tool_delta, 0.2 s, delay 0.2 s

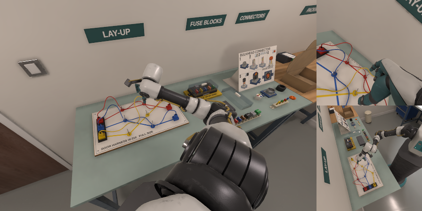R -98 476 542, -6 100 0, -48 -3 88, 55, tips 15 -2 125, 15 94 125, 6 43 74, -10 40 66, -21 39 60. Base. Head -52 45. Camera 680, 0 72 70, 100 0 0

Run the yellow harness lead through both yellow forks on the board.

R537488555484538486474t501517483i502481483r499500500l500500500 B500500500 E501500
